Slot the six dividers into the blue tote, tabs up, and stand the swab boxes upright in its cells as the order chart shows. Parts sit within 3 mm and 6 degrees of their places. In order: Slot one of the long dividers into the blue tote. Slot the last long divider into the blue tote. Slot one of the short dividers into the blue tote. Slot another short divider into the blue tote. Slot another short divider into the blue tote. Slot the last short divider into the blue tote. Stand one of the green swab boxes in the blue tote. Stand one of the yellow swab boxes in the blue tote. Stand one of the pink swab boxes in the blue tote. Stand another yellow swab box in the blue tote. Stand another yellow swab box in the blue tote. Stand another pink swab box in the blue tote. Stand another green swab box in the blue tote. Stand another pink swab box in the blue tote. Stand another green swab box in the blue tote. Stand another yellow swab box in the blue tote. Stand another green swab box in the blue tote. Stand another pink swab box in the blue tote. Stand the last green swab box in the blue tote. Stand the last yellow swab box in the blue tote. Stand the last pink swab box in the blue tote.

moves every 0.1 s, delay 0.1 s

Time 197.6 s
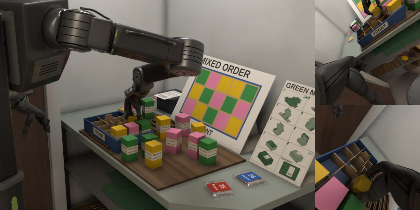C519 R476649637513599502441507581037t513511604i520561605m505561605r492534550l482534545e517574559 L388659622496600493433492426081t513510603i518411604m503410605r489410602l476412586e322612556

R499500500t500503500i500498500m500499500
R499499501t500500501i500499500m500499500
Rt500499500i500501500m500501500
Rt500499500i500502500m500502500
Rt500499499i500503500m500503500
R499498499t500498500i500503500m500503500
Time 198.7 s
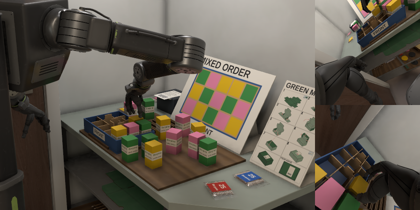C519 R479642636511599501445505583045t513508604i520566605m505566605r492534551l482534546e519571556 L388659622496600493433492426081t513510603i518411604m503410605r489410602l476412586e322612556

R547493481500508507500t500503500r500500503l500499503
R554503478499508507500l501499503
R555508478499508507500m500501500r500500502l501500503
R546509482500507505500r500500502
R535508487500505504500l500500501
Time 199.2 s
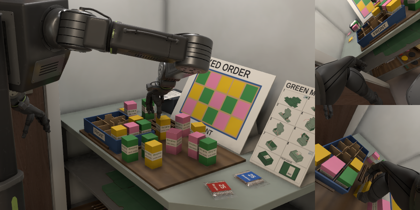C519 R500643628501600500454501589044t513510605i520567605m505567605r492534555l482533550e521569543 L389659622496600493433492426081t513510603i518411604m503410605r489410602l476412586e322612556

R520505492r500500501
hold
hold
hold
hold
R497499513500501500500t499495500i500506500m500506500e500498514
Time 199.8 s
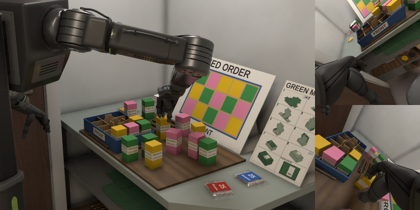C519 R504644627500600500455500589044t513510605i520567605m505568605r492534555l482533550e521569540 L388659622496600493433492426081t513510603i518411604m503410605r489410602l476412586e322612556

R495499527500502499500e498501526
R494499536e496504533
R494500535500502499500t500498500e495505531
R495500524
hold
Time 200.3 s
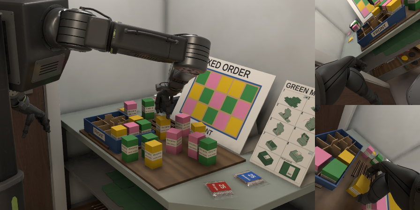C519 R502644639500600499457501590055t512505605i520573605m505573605r492534555l482533550e520570551 L388659623496600493433492426081t513510603i518411604m503410605r489410602l476412586e322612556

R498498503501501500500
hold
hold
hold
R499505499t500505500i500495500m500495500
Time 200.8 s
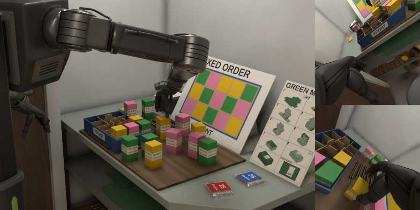C519 R502644640500600500458500591055t513505605i520573605m505573605r492534555l482533550e520570552 L388659622496600493433492426081t513510603i518411604m503410605r489410602l476412586e322612556

R500510499
R500514499t500505500i500495500m500495500
R499515499t500504500i500495500m500495500
R499510499t500504500i500495500m500495500
Rt500504500i500495500m500495500
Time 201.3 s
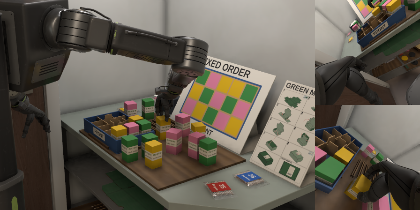C519 R502649640500600500458500591041t513512605i520565605m505566605r492534555l482533550e519573553 L388659622496600493433492426081t513510603i518411604m503410605r489410602l476412586e322612556

R499501499t500504500i500495500m500495500
Rt500501500i500499500m499500500
Rt500506499i499498499m500499499r500500499l500500499
Rr500500497l500500498
R499498500t501507499i499496499m500497499l501500498
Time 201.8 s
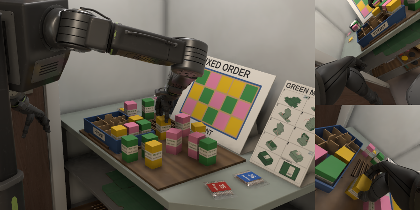C519 R502650639500600500458500591038t512514604i520564605m505564605r492534553l482533549e519573553 L388659622496600493433492426081t513510603i518411604m503410605r489410602l476412586e322612556

R499494500t501505500i500496500m500496500l501500498
R499482500r500500498l501500498
R499468500m500497500
R499452500500499500500t500506499r500501498l500501499
R497442500500498500500e507473491
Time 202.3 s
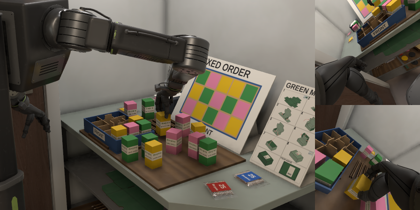C519 R502641640500600500458500591038t513513605i520563605m505563605r492534551l483533546e520570551 L388659622496600493433492426081t513510603i518411604m503410605r489410602l476412586e322612556

R486443503499496499500
R471452506498494499500l500501499
R453470510498492499500
R441485513498492499500
R434495514498492499500
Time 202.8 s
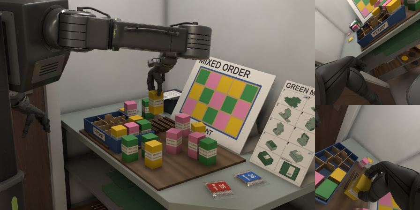C519 R490624642502600498450502587037t513513604i520563605m505563605r492535550l482534545e521562555 L388659622496600493433492426081t513510603i518411604m503410605r489410602l476412586e322612556

R435500514498493499500e489500539
R447506510498494499500
R463511507
R480510503500498500500
hold
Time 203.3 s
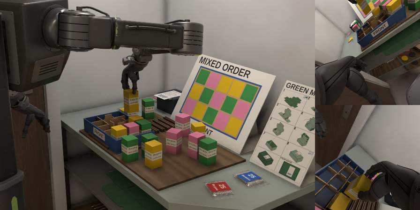C519 R470627647503600496444505583037t513513604i520563605m505563605r492535550l482534545e517563567 L388659622496600493433492426081t513510603i518411604m503410605r489410602l476412586e322612556

hold
hold
hold
R498510501
R497521501500500499500
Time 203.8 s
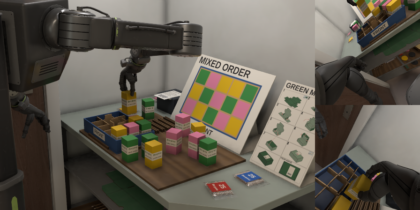C519 R470628647503600496444505583037t513513604i520563605m505563605r492535550l482534545e517564567 L388659622496600493433492426081t513510603i518411604m503410605r489410602l476412586e322611556

R497532501
R499537500
R499539500
R499538499
R499531499
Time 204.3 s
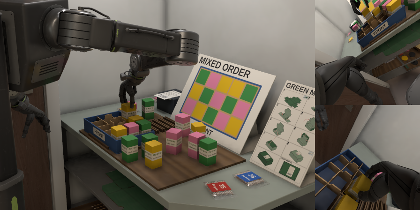C519 R469644648504600496444505582037t513513604i520563605m505563605r492535550l482534545e514572570 L388659622496600493433492426081t513510603i518411604m503410605r489410602l476412586e322612556

R500522499e496508504
R499512499
hold
R499501499
hold
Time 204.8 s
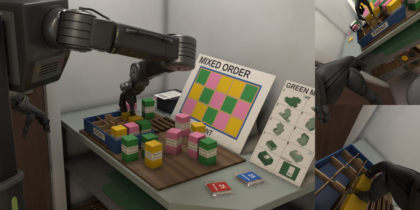C519 R469648648504600496444505582037t513513604i520563605m505563605r492535550l482534545e513574571 L388659622496600493433492426081t513510603i518411604m503410605r489410602l476412586e322612556

hold
Rt500503500i500499500m500499500
R499499500t499500500i500499500m500499500
Rt500499500i500501500m500501500
Rt500498500i500502500m500502500
Rt500498500i500503500m500503500
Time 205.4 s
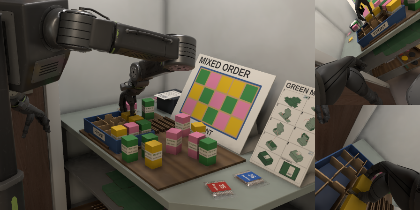C519 R469648648504600496444505583040t512511604i520564605m505564605r492535550l482534545e513574571 L388659622496600493433492426081t513510603i518411604m503410605r489410602l476412586e322612556

R499498500
R499492500
R501484500
R509477499500498500500
R521475498501496501500i500501500m500501500r500500501l500500501
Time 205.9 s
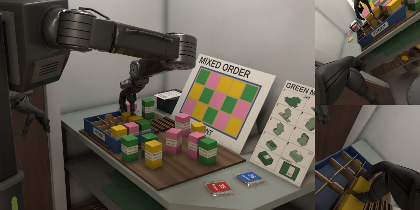C519 R470645648504600496444505582044t512510604i520566605m505566605r492535550l482534545e514572570 L388659622496600493433492426081t513510603i518411604m503410605r489410602l476412586e322612556

R537482498501495501500t500501500r500500502
R551491498501495501500i500501500r500500503l500500502
R559498497501494501500
R562501497501494501500
R563502497501494501500r500500502l500500501
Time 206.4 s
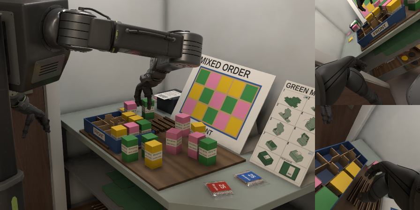C519 R490640647502600498437503578044t512511604i520567605m505567605r492535553l482534547e517571563 L388659622496600493433492426081t513510603i518411604m503410605r489410602l476412586e322612556

R563502497501494501500l500500501
R562504497501494501500l500500501
R559507497502494501500r500499501e494510508
R548508497l501498502e494508512
R536508498501497500500e493506513
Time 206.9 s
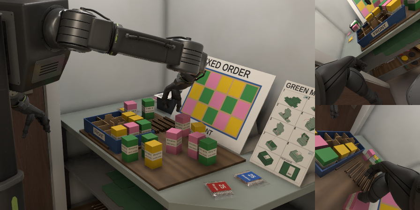C519 R516643646500600500431500572044t512511604i520567605m505567605r492534555l482533549e516575563 L388659622496600493433492426081t513510603i518411604m503410605r489410602l476412586e322611556

R520505499500498500500l500499501
hold
hold
hold
hold
R500504499t500497500i500504500m500504500
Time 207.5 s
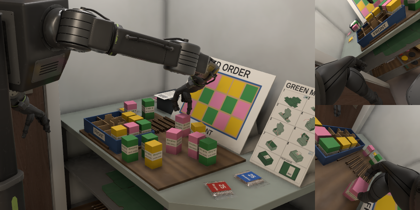C519 R520644646500600500430500571044t512511604i520567605m505567605r492534555l482533550e514576566 L388659622496600493433492426081t513510603i518411604m503410605r489410602l476412586e322611556

R500509499
R500513500501500499500m500503500
R500513500
R499509500
hold
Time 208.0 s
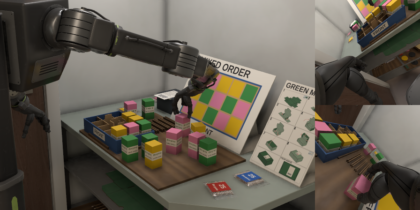C519 R521649646500600501430500571050t512508604i520571605m505571605r492534555l482533550e513579567 L388659622496600493433492426081t513510603i518411604m503410605r489410602l476412586e322611556

R499501499
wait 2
R499500499t501505500i500495500m500495500
R499500499499500500500
Rt500505500i500495500m500495500
R499500500t500504500i500495500m500495500
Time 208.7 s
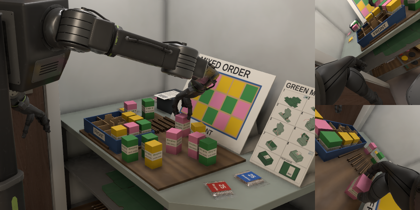C519 R521649646500600500430500571042t513512604i520567605m505567605r492534555l482533550e513579567 L388659622496600493433492426081t513510603i518411604m503410605r489410602l476412586e322611556

Rt500504500i500495500m500495500
Rt500499500i500495500m500495500
Rt500504500i499499500m500499500
Rt500507499i499499499m500499499r500500498l501500498
R499498499
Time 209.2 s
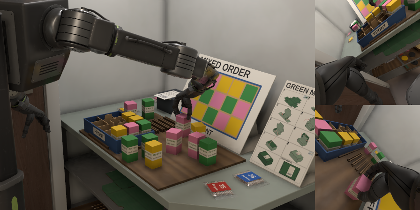C519 R521650646500600500430501571038t512513605i520564605m505564606r492534555l482533549e513579568 L388659622496600493433492426081t513510603i518411604m503410605r489410602l476412586e322611556

R499494499t501508499i500497500m500497499r500500497
R499481499t500506499i500496500m500496499l500500498
R499466500r500500498
R499449500r500500498l500500498e513474488
R497440500500501500500e514469487
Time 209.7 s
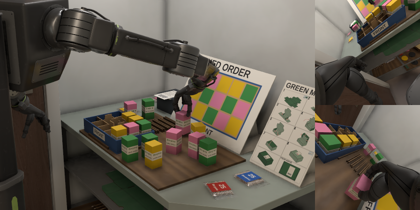C519 R521641646501600500430501571037t512514604i520564605m506564605r492534551l482533546e515575565 L388659622496600493433492426081t513510603i518411604m503410605r489410602l476412586e322611556

R484443502500503500500
R467454505499505500500
R449472509499505500500r499501499l500501499
R438486512499506499500
R431496513499505499500e498491511
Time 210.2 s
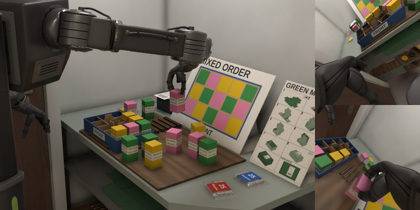C519 R507624649502600499434502575037t512514604i520564605m506564605r492534550l482534545e519565561 L388659622496600493433492426081t513510603i518411604m503410605r489410602l476412586e322612556

R429499513499505499500e496491517
R428500513499505500500e493492523
R428499513499506500500e490493528
R428499513499506500500e487493532
R432500512499506500500
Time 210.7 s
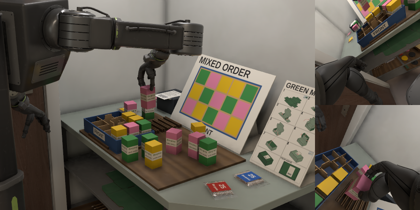C519 R478624654503600496440505580037t512514604i520564605m506564605r491534550l482534545e516562570 L388659622496600493433492426081t513510603i518411604m503410605r489410602l476412586e322612556

R445505509
R461510506500503500500
R479509503
hold
hold
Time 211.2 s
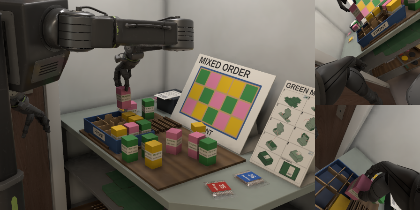C519 R463627658503600496444505583037t512514604i520564605m506564605r491534550l482534545e512563579 L388659622496600493433492426081t513510603i518411604m503410605r489410602l476412586e322612556

hold
hold
R499510499500500501500
R499522499499500502500
R499533499
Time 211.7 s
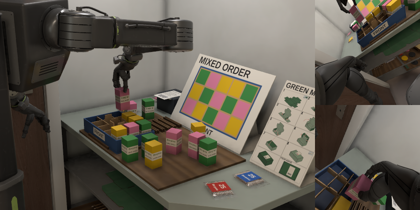C519 R462630657502600496444505583037t512514604i520564605m506564605r491534550l482534545e511564579 L388659622496600493433492426081t513510603i518411604m503410605r489410602l476412586e322612556

R500538499
R500540499
R499539499t501507500r500501500e492517505
R499532499e492514506
R499522499e494510504
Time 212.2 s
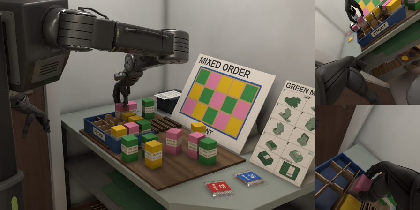C519 R462646657501600495444505583037t513514605i520564605m506564605r491535550l482534545e508572581 L388659622496600493433492426081t513510603i518411604m503410605r489410602l476412586e322612556

R499512500
hold
R500501499
hold
hold
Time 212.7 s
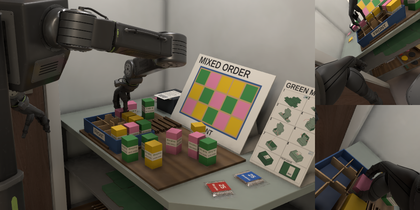C519 R462649657501600495444505583037t513514605i520563605m506564605r491535550l482534545e507574581 L388659622496600493433492426081t513510603i518411604m503410605r489410602l476412586e322611556

hold
Rt500503500i500498500m500498500
R499500500t499500500i500500501m500500501
Rt500499500i500501500m500501500
Rt500499500i500502500m500502500
Rt500498500i500503500m500503500
R499498500t500498500i500503500m500503500
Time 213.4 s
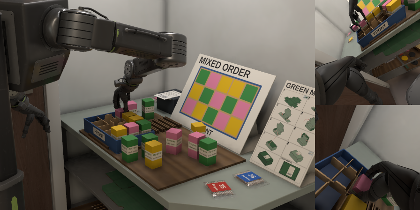C519 R462649658501600495444505583041t512512605i520565606m506565605r491535550l482534545e507574581 L388659622496600493433492426081t513510603i518411604m503410605r489410602l476412586e322611556

R499491499
R500483501
R506477507501502500500
R512475517501505500500r500500501l500500501
R522482530502507500500r500500502l500499503
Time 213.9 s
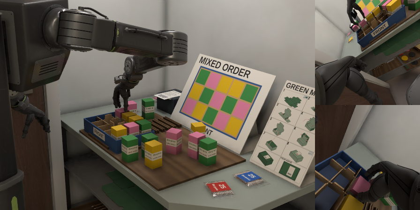C519 R463644659501600495445504583045t512510605i520567606m506568605r491535550l482534545e508571581 L388659622496600493433492426081t513510603i518411604m503410605r489410602l476412586e322611556

R530491541502508500500t500501500
R535499548502508500500r500500502l501499503
R537503551502508500500
R537505551502507500500r500500502
R535507549503507500500l500500501
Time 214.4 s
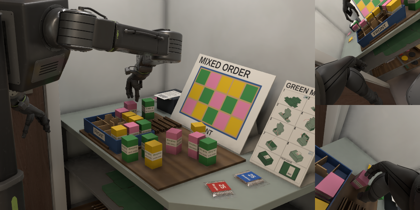C519 R478641679500600497455502589044t512511605i520568606m506568605r491535553l482532549e500575590 L388659622496600493433492426081t513510603i518411604m503410605r489410602l476412586e322611556

R529509540503506500500l500500501
R521510529502505499500r500500501
R512507516
R505504506501502499500r500499501
hold
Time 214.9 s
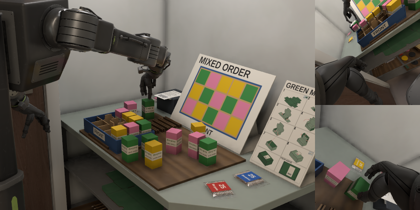C519 R486644691500600499460500592044t512511605i520568606m506568605r492535555l482532550e484579602 L388659623496600493433492426081t513510603i518411604m503410605r489410602l476412586e322611556

hold
hold
hold
hold
hold
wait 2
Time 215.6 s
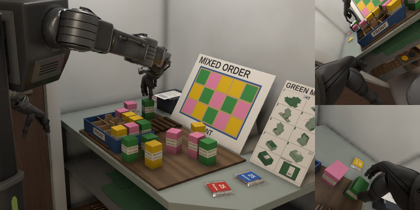C519 R486644691500600500461500592044t512511605i520568606m506568605r492534555l482532550e484579601 L388659622496600493433492426081t513510603i518411604m503410605r489410602l476412586e322611556

R500503499t500497500i500503500m500503500
R500508499
R500512499
R499512498
R499509498
hold
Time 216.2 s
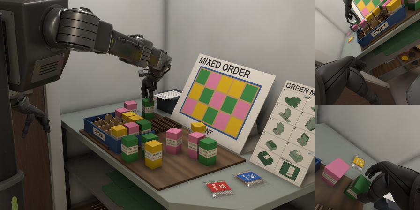C519 R487649691500600500461500592050t512508605i520570606m506570605r492534555l482532550e478580604 L388659623496600493433492426081t513510603i518411604m503410605r489410602l476412586e322611556

hold
hold
hold
R500500498t500501500i500498500m500497500
R500501498t500503500i500496500m500495500
Ri500496500m500495500
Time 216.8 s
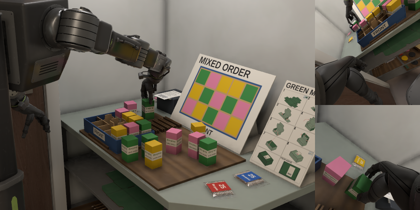C519 R487649691500600500461500592048t512508605i520569606m506569605r492534555l482532550e476580605 L388659622496600493433492426081t513510603i518411604m503410605r489410602l476412586e322611556

Ri500495500m500495500
Rt500503500i500495500m500495500
Rt500504500i500494500m500495500
Ri500494500m500495500
Rt500501499i500498499m500499499
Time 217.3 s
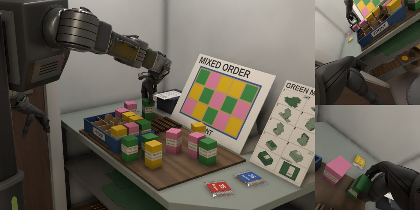C519 R487650691500600500461500592039t512511605i520562606m506562606r492534555l482532550e476580605 L388659622496600493433492426081t513510603i518411604m503410605r489410602l476412586e322611556

R500497499t501506499i499497499m499498499r500500499l500501499
R500493499t501508499r500500497l500500498
R500483499m500497499
R500471498l501500498
R500456498i500496499r500500498l501501498e542477484
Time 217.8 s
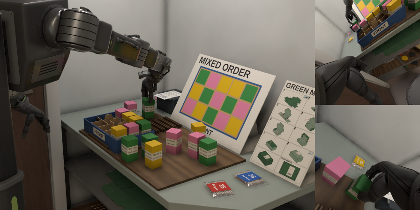C519 R487645692500600500461500592037t513512605i520562605m505562605r492534552l482533548e482579602 L388659623496600493433492426081t513510603i518411604m503410605r489410602l476412586e322611556

R498446497
R492443492500497500500
R483448486499494499500t500506500i500497500r500501498l500501499
R470464476498492499500
R459481468498492499500
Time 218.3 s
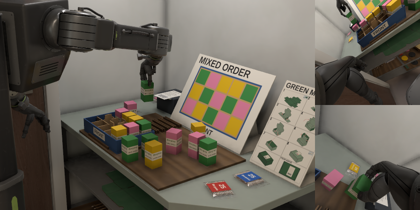C519 R484626689501600500458501591038t513511605i520562605m506562605r492535550l482534546e497567595 L388659622496600493433492426081t513510603i518411604m503410605r489410602l476412586e322612556

R452494462498492500500e521486483
R449499460498492500500e517488484
R449500460497492500500
R451501462498492500500
R461506470498494500500
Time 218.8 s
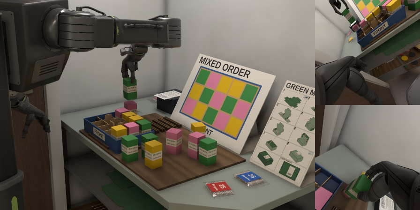C519 R464624674503600497448504585037t513511605i520561605m506562605r492535550l482534545e504562589 L388659622496600493433492426081t513510603i518411604m503410605r489410602l476412586e322612556

R474511479499496500500
R486510489
hold
hold
hold
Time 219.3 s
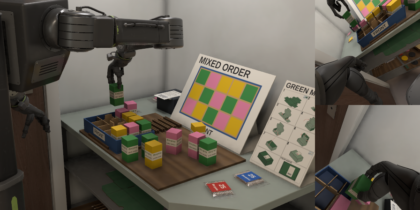C519 R456627667503600496444505583037t513511605i520562605m506562605r492535550l482534545e505563588 L388659622496600493433492426081t513510603i518411604m503410605r489410602l476412586e322612556

hold
R498505501497499499500
R497511503495498498500
R497521503t500507499m500497500
R498528501e490513508
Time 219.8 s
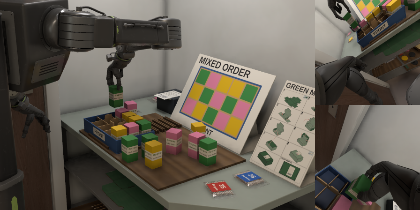C519 R455630668505600492443509582037t513512605i520562605m506562605r492535550l482534545e502565591 L388659622496600493433492426081t513510603i518411604m503410605r489410602l476412586e322612556

R499534500e492516504
R499536499e491518504
R499534499500500500500
R499530498
R499524499
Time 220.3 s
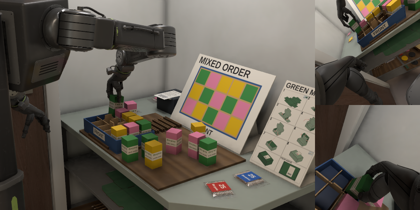C519 R455645668505599491443510581038t511511604i520561605m506561605r492535550l482534545e499572592 L388659622496600493433492426081t513510603i518411604m503410605r489410602l476412586e322611556

R499518499
R499511499
hold
R498507497
hold
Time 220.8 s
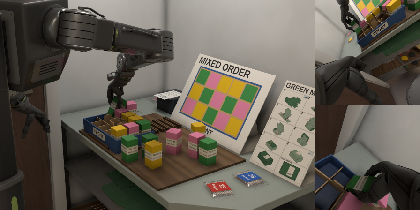C519 R455647669505600492443510582038t511510604i520561605m506561605r492535549l482534545e498574593 L388659622496600493433492426081t513510603i518411604m503410605r489410602l476412586e322611556

hold
hold
hold
hold
R498501498
